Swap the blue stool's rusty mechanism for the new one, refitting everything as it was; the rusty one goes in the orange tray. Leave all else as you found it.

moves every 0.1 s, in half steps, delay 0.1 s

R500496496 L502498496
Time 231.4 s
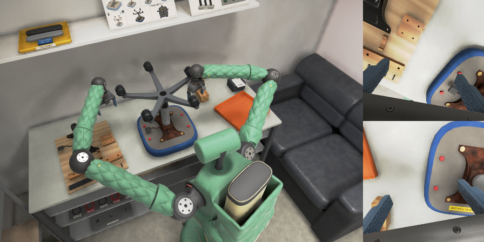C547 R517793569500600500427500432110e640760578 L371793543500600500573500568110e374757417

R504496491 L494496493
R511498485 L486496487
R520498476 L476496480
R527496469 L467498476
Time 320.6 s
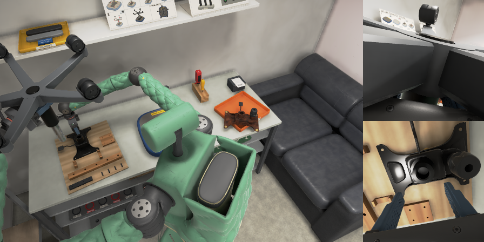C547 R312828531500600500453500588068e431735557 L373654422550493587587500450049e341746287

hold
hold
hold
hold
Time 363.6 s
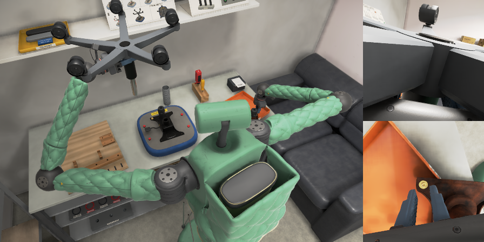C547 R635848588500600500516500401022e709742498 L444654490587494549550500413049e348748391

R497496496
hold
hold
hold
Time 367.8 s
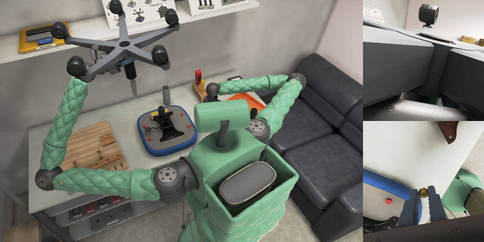C547 R540818554500600500588499453016e665749552 L444654490587494549549500413049e348747391

R379500453500472500500
R377504453500472500500e348514570
R379508455500472502500e350516556
R381512455502472502500e349522544
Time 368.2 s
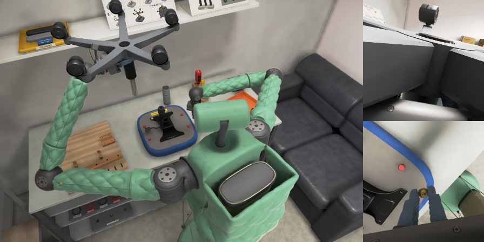C547 R512819545501600500596499473016e635752569 L444654490587494549549500413049e348747391

R381518455500472502500e350522536
R383526455500472502500e352526526
R385530455500472502500e355528516
R383534455500472502500e356528508
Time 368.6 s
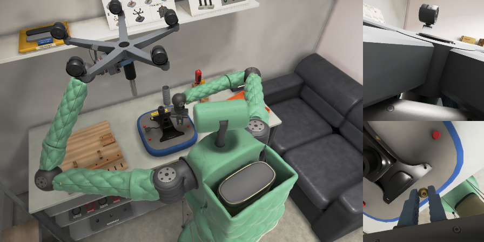C547 R486823535501600500600499493016e605756576 L443654490587494549549500413049e348747390

R390538458500474502500
R404548464502476502500
R427556473502482502500
R460554483500490502500
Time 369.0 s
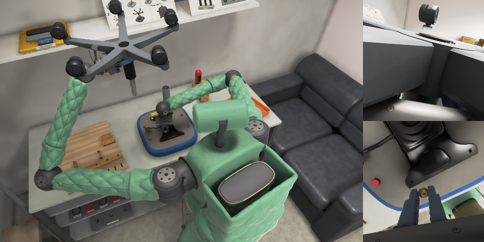C547 R464831527500600499599500511016e577762577 L443654490587493549549500413049e348747391

R489542495500496500500
R502522500
hold
R504498499500500502500
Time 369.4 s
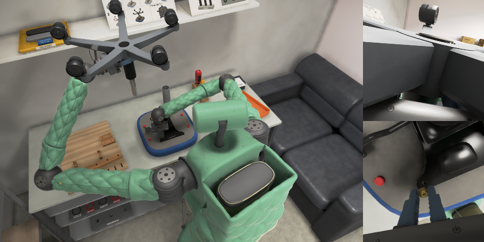C547 R456842524501600500598499518016e570767575 L444654490587493549549500413049e348747391

hold
hold
R504506500
R504516500
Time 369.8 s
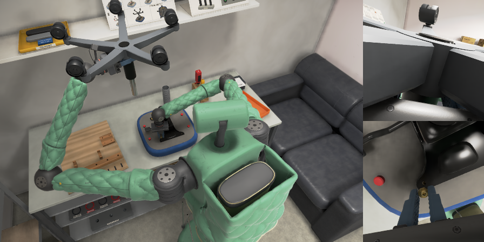C547 R456842524500600500598500518016e570767575 L443654490587493549549500413049e348747391

R504520499
R504514499e488508497
R504508499
R502502498
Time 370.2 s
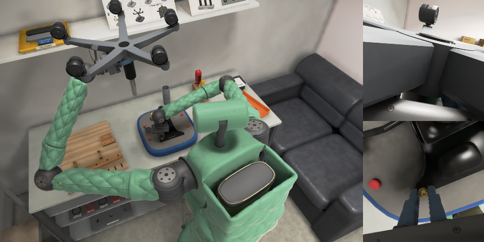C547 R456846524500600500598500518016e570769575 L443654490587493549550500413049e348747391

R502502498
R502502498
R502504498
R502506498
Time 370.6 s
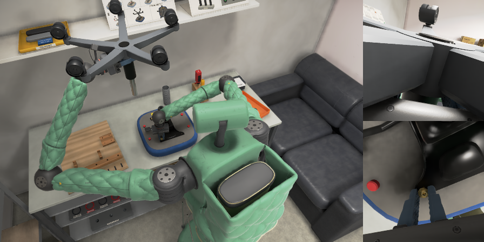C547 R456848524500600500598500518016e570770575 L443654490587493549549500413049e348747391

hold
hold
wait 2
R504496500
R506498501
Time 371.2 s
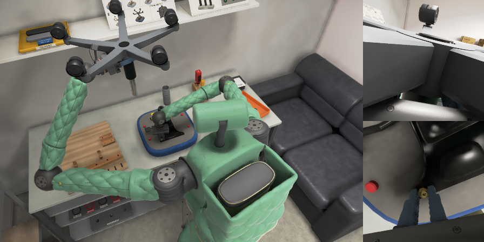C547 R456849524500600500598500518016e570770575 L443654490587493549549500413049e348747391

hold
hold
R504496499
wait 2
R502496498500500500506
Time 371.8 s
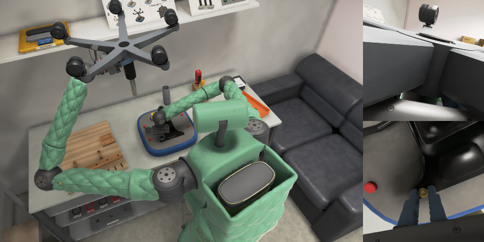C547 R457849524500600500598500518016e570770575 L443654490587493549549500413049e348747391

hold
hold
hold
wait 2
R508478501
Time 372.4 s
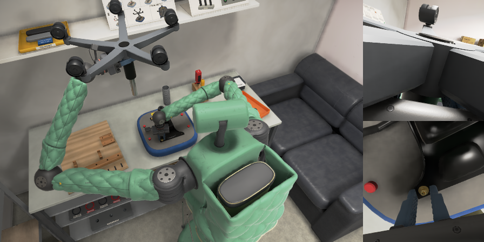C547 R456849524500600500598500518022e570770575 L443654490587493549549500413049e348747391

R515460506500498500500
R545454526500490500500
R579458546500482500500e579468510
R604464557500476500500e610462509
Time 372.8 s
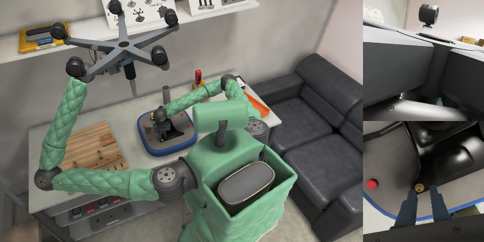C547 R460843527500600500598500521022e575767576 L443654490587493549549500413049e348747391

R613470562500474500500e621466503
R619476567500472500500e630474494
R615482567500472500500e625480485
R617486567500474500500e622476479
